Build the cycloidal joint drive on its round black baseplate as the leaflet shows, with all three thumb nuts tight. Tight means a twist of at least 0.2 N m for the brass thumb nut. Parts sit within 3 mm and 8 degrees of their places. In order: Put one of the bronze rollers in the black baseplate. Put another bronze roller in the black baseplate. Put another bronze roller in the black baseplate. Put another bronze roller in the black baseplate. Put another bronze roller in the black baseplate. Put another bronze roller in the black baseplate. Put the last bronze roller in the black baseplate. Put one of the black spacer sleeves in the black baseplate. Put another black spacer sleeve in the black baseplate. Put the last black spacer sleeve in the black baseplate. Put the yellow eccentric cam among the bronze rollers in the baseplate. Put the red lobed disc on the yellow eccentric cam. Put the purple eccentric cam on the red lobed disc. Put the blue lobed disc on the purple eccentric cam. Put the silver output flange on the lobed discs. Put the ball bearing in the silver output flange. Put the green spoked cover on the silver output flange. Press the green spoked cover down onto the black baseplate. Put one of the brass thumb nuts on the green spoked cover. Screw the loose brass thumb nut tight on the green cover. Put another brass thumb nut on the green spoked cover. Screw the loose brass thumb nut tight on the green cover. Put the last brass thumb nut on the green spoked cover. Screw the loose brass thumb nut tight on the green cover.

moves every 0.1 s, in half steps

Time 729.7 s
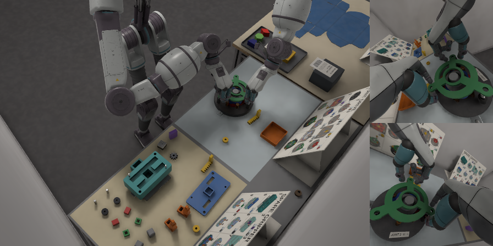C557 R550831505501600497543497410019t521530653i523586655m509554593e443797468 L584830502498600497556503582019t521470653i523414655m508446593e622698601

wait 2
Rt500505500i500495500 Lt500497500i500503500
Rt500506500i500494500 Lt500494500i500506500
Rt500506500i501493500 Lt500496500i500504500
Rt500505500i501494500 Lt500496500i500504500
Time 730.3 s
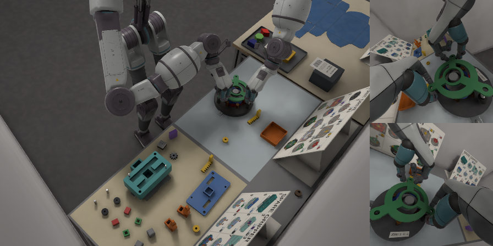C557 R550831505501600497543497410012t521535653i523580655m509554593e443797468 L584830502498600497556503582013t521465653i523418655m508446593e622698601

Rt500502499i500497499 Lt500497500i500499500
Rt501509497i501491497m500500497 Lt500497500i500499500
Rt501516495i502485495m500499496 Lt500499500i500501500
Rt502520494i503482494 Lt500497499i501507499m500500499
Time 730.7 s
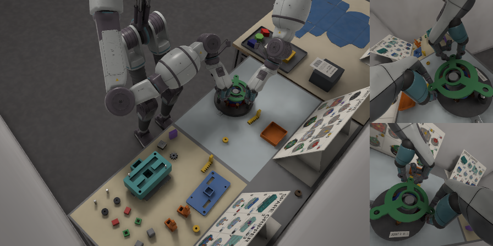C557 R550831506501600497543497410008t522537653i524576654m509554590e443797468 L584830502498600497556503582011t522463653i523418655m508446593e622698601

Rm500500496 Lt501490497i502514497m500500496
Rt502518495i503485495m500500496 Lt501483495i503520494
Rt501511497i501491497m500500496 Lt501482495i503520494m500500496
Rt501509498i501494498m500500496 Li503520494m500500496
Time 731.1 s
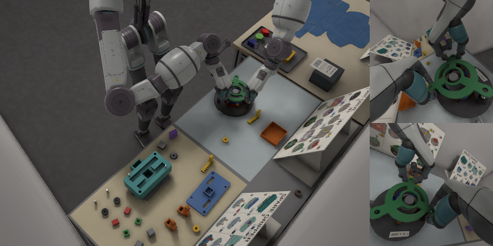C557 R550831505501600497543497410008t521537653i524576654m509554586e443797468 L584830502498600497557503582007t521460652i523421655m509445589e622698601

R500498500m500500496 Lt502482495m500500496
R500494500i501493498m500500496 L502496501m500500496
R500492503500504500500t501509498m500500497 L498492499500504500500m500500496
R498492509500512500500 L495490493500514500500
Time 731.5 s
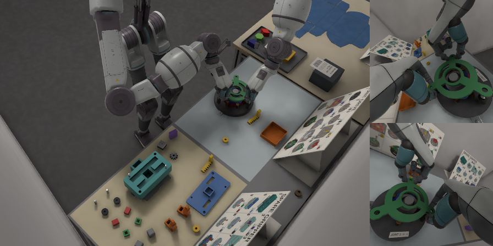C557 R550830506501600497542497409008t522537653i524577654m509554581e444797468 L584829502498600497557503582007t521460653i523421655m509445583e622698602

R499492517500518500500m500501498e541470485 L492492491500520500500t501488496i502514496m500500496
R496492515499520502500t501510498i501491498m500502499e556424455 L492492491500518500500t501493498i501508498
Rm500502499e542430459 L496492492500512500500t501491497i501510497m500499497
Rt501512497i501489497 Lt501492498i501507498
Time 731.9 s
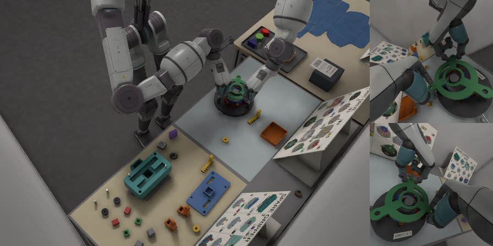C557 R549829508501600496532496405009t522537653i524577654m509555579e452788463 L583828501498600497566504575008t521462653i523421655m509445580e622700601

R497502500502502501500t501514496i502487496
R498496499t501508498i501492498
hold
hold
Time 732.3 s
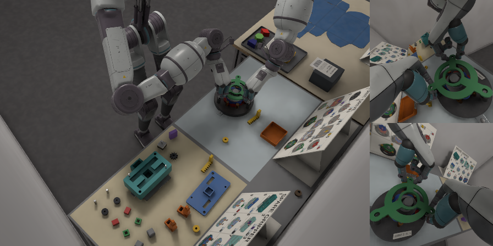C557 R549829508500600496530496405009t521537653i523577655m509556579e452788463 L582828500498600497567503574009t521462653i523421655m509444579e622700601

hold
R500502497508498499500 L500502500506500500500
R500502497513498497500 L500502500513498497500
R498502496510500498500t501510498i501491498 Lt501490498i501509498e488482471
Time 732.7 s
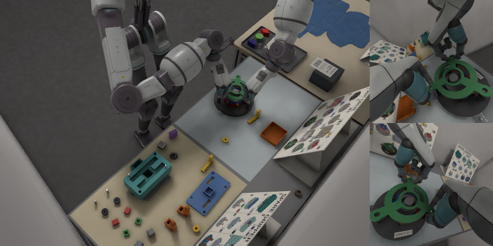C557 R549829508501600501531500405009t521537653i523577655m509556579e450788462 L583828501498600501567500575009t521462653i523421655m509444579e621698598

Rt501509498i501492498 L500498497506500500500t502488497i502511497
L502502501503500500500t501490497i501509497
Lt501492498i501508498
Rt501508498
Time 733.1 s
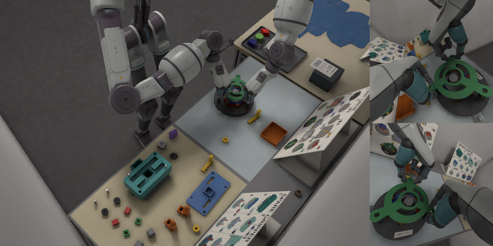C557 R549829508501600502531502405009t521537653i523577655m509556579e449788462 L583828501498600504566498575008t522462653i523421654m509444578e620697596

hold
hold
R497500500 L498498499
L498498499
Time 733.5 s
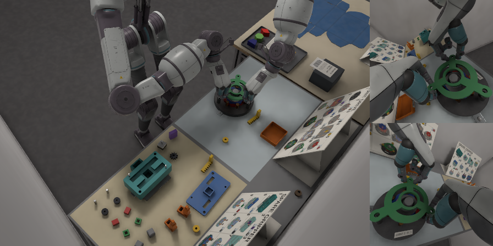C557 R549829508501600502531502405009t521537653i524577655m509556579e449788462 L583828501499600504566498575009t522462653i523421655m509444578e620697596

hold
hold
R498500499502500501500 L500500500502500501500e503508503
R498502499 L501502498e505514504
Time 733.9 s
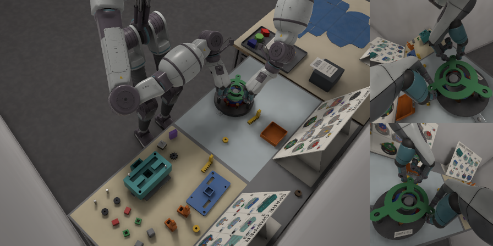C557 R548830508501600503531502405009t521537653i524577655m509556579e449788462 L582828500498600504566498575009t522462653i523421655m509444578e620697596

R500506500503500500500 L501506498503500500500e505516504
R500508500 L501508498
R500508500t501510498 L500508500
R500508500t502512497i502490497 L499508502e505516507
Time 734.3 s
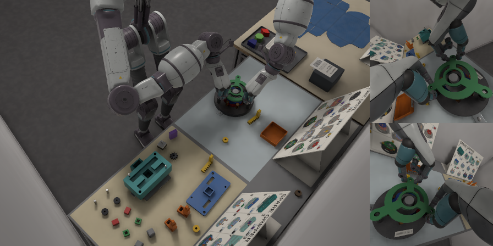C557 R549831508501600504531503405009t522537653i524577655m509556579e448789463 L582830500498600505567497575009t522462653i523421655m509444578e621700596

R500504500t502513497i502489497 L500504500e505514507
Rt501509498i501492498 Le503506503
Rt501508498i500493498
hold
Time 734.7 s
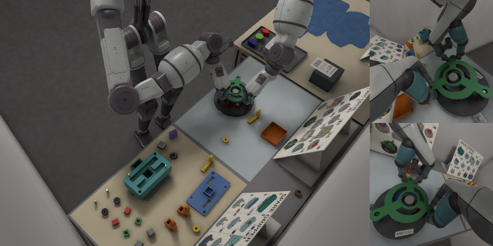C557 R549832508501600504531503405009t522537653i523577655m509556579e448789463 L583831500498600505566497575009t522462653i523421655m509444578e621702597

Ri501493498
hold
L500500503
hold
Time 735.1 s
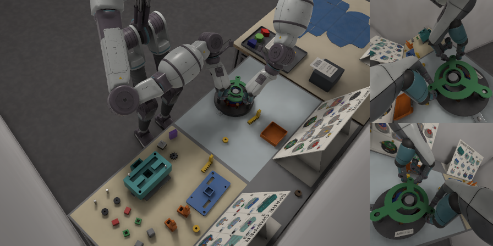C557 R549832508501600504531503405009t522537653i523577655m509556579e448789463 L583831500498600505566497575009t522461653i523421655m509444578e621702597

hold
Lt501491498i501509498
Lt501492498i501508498
hold
R502502501 L500502500
R500508500502500501500 L502508501502500501500
R500512500e497498500 L502514501e503520503
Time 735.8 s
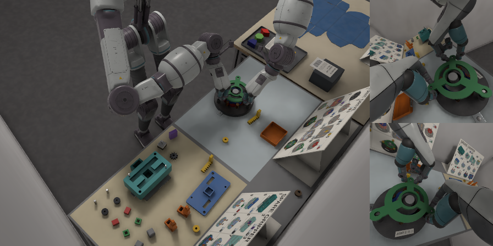C557 R549833508501600504531504405009t522537653i523577655m509556579e448790463 L583832501498600506566497575008t522461653i523421655m509444578e622703597

R500514500e497498500 L502516501e505524507
R500512500t501510497i501491497 L502512501t501490497i501510497e505520507
R499512502 L499510502t501492498i501508498e503518505
R500506500i501491498 L500508500t501492498i501509498e505516507
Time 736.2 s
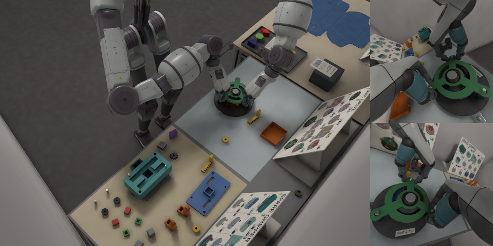C557 R549835508501600504531504405009t522537653i524577654m509556579e447790463 L583834501498600506566497575008t522461653i523421655m509444578e623707598

R500504500 L500504500t502490497i502512497e504514508
Rt501509498i501492498 L499506502t501493498i501508498
Lt501492498i501510498
Rt501509498i501491498 Lt501490497i502512497
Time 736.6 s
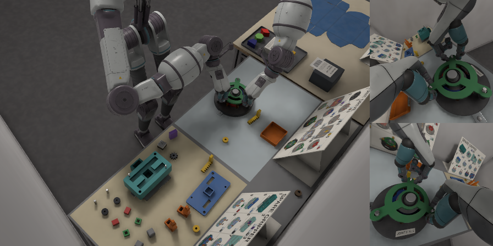C557 R549836508501600504531504405009t522537653i523577655m509556579e447790463 L583835501498600506566497575008t522461653i523421655m509444578e623709599

Rt501509498i501492498 Lt501493498i501509498
Lt501492498
R500502500 L502500501t501493498i501508498
R500506500 L502504501e503510505
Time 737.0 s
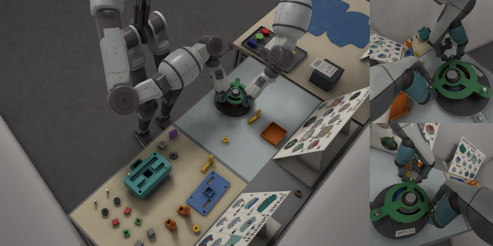C557 R549836508501600504531504405009t522537653i523577655m509556579e447790463 L583835501498600506567497575008t522461653i523421655m509444578e623710599

R500506500 L500506500e503514505
hold
Lt501492498i501510497
Lt501492498i501508498
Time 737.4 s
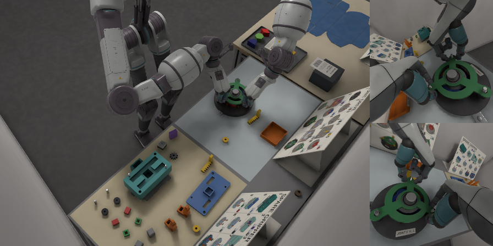C557 R549837508501600504531504405009t522537653i523577655m509556579e447790463 L583836500498600506567497575008t522461653i523421655m509444578e623711600

hold
Rt501504499i501496499 Lt500496499i500504499
Rt499500500i500499500 L502500501t500499500i500501500
Rt500499500i500501500 Lt500501500i500499500
hold
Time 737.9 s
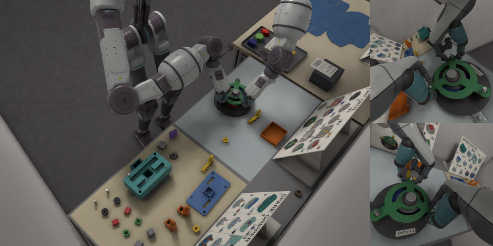C557 R549837508501600504531504405012t521535653i523579655m509556579e447790463 L583836501498600506566497575011t522462653i523419655m509444578e623712600

Rt500499500i500501500 Lt500501500i500500499
Ri500501500 Lt500502500i500499500
Rt500495500i499505500m500500501 Lt500505500i499496500m500500501
Ri499506500m500501504 Lt500505500i499495500m500501506
Rt500497500m500498508 Lt500504500i500497500m500502509
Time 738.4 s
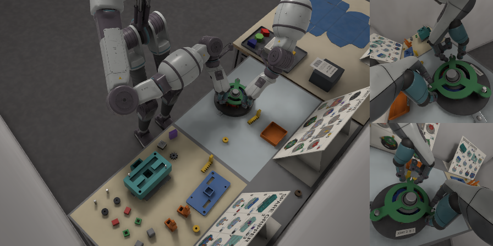C557 R549837508501600504531504405018t521531653i523583655m509556580e447790463 L583836501498600506566497575016t522466653i522415655m509445580e623711600

Rm500499506 Lt500503500m500502509
Rm500497506 Li500501500m500500507
Rm500498505 Lm500499504
R500494500 L500494500m500500503
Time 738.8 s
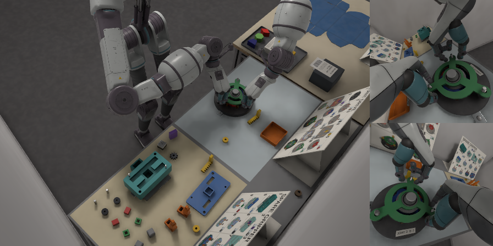C557 R549837508501600504531504405018t521531653i523586655m509553590e447790463 L583836501498600506566497575019t522469653i523414655m509446591e623711600

R500484500m500500503 L500484500m500500502e502494510
R500468500m500501502 L500470500e503494518
R500456500 L500458500e505494525
R502450501m500501501 L500452500e505494528
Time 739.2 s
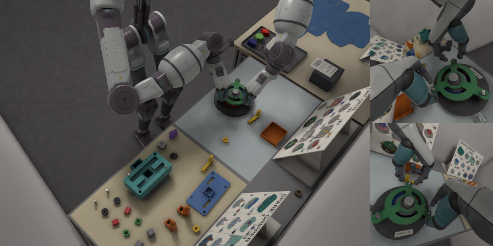C557 R549831507501600504531504405018t521531653i523586655m509553592e448788462 L583830501498600506567497575018t522469653i523415655m509446592e624710604

R499456502m500501501 L499456502e505494525
R500466500 L500468500
R501482498 L501482498
hold
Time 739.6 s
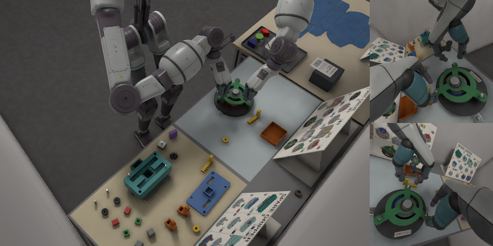C557 R549824508501600504531504405019t521531653i523586655m509554593e450786461 L583823501498600506566497575018t522469653i523415655m509446592e625708607

R500500500
hold
hold
hold
Rt500495501i499506501
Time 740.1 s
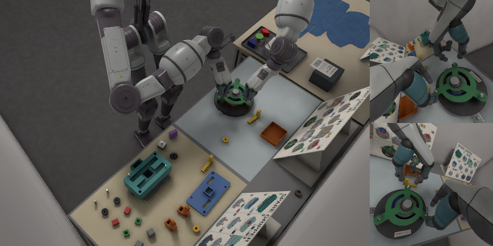C557 R549824508501600504531504405019t521530653i522586655m509554593e450786461 L583823501498600506566497575018t522469653i523415655m509446592e625709607

Rt500482503i499521502
Rt500471501i499530500
Rt500464497i500535496
Rt500473496
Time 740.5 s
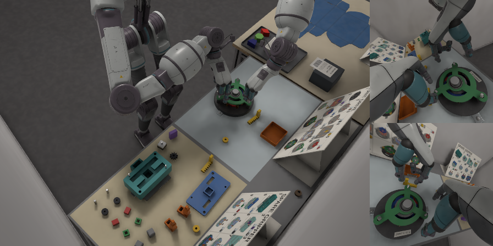C557 R549824508501600504531504405072t521496654i521623654m509554593e450786461 L583823501498600506566497575018t522469653i523415655m509446592e625709607

hold
hold
Ri500501500
hold
hold
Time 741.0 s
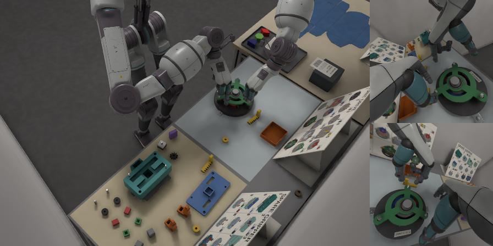C557 R549824508501600504531504405085t521486652i521630653m509554593e450786461 L583823501498600506566497575018t522469653i523415655m509446592e625709607

R501500490500496500500t501508502i500490502 L511494509495492503500
R501500480500494500500t501511502i500489502 L525490521491484505500
R502498470500492500500t500513501i500491501 L540492533485476508500
R503500469500490500500t500511500i500493500 L547498540483472511500
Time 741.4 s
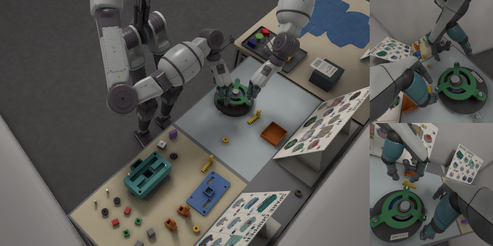C557 R549824504500600504535504406068t522497654i522618655m509554593e447784460 L587822504494600500559504581018t522469653i523415655m509446592e626709617

R502500463497490500500t500510500i500492500 L552502544481470510500
R503500456497488500500t500509500i500490500e468474479 L552502544479470509500
R502498444498484499500t500509498i500490498e460466477 L553500542478470508500
R503500437498482499500t500510492i500489492e452466476 L551502542478470508500
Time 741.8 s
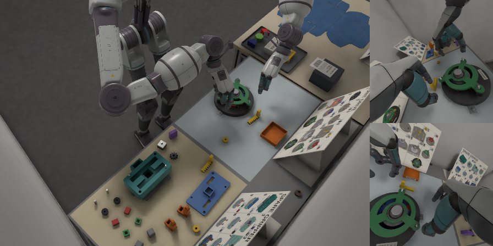C557 R550824495500600503543503410050t522510653i522606654m509554593e440779456 L598822512489598484539519590018t522469653i523415655m509446592e628717639

R503500434498482499500t501510487i501490487e450468479 L549500541478470505500
R503502432498482499500t502509483i502491484e450468482 L548504543476468504500
R504500427498480499500t502507487i503492488 L551502542476468504500
R505502429498480499500t501507493 L548504543477470502500
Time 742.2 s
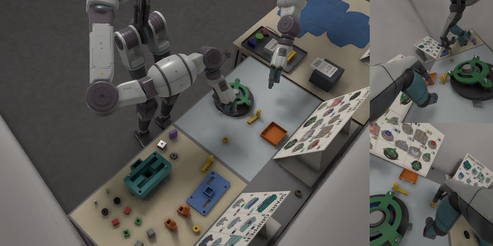C557 R550824482499600502554502416031t524522638i524593638m509554593e431772452 L607822519491594468520533592018t522469653i523415655m509446592e624726661

R503506440500482497500t500505498i501497499 L539502535482476500500
R503508450500486497500i500496500 L528502526486480498500
R502510454500488497500t500501500 L523502519487484500500
R503516450498486499500 L517502514490488499500
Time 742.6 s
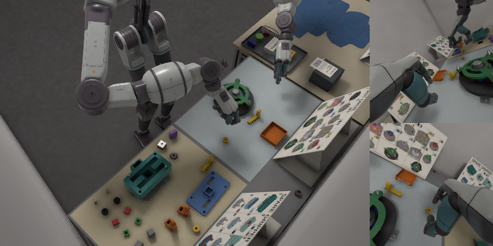C557 R551826470500600501564501423023t524527634i525588635m509554593e424769450 L615822525497590456505544590019t522469653i523415655m509446592e619735674

R502526444498482499500e470486496 L509502511
R502534444497480497500t500503499i500497499m500500499e471486497 L502498501
R502540447498482496500t500501500i500500501m499500500 L500500497
R501546462500484497500i500501500
